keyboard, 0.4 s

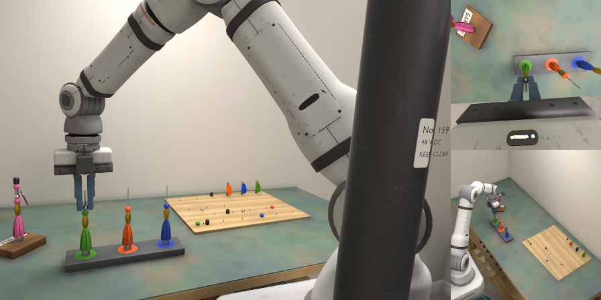R -293 238 662, 1 100 1, 90 -1 43, 10. Base. Camera 376, 1 15 99, 100 -6 0

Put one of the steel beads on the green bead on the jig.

> f1 z12
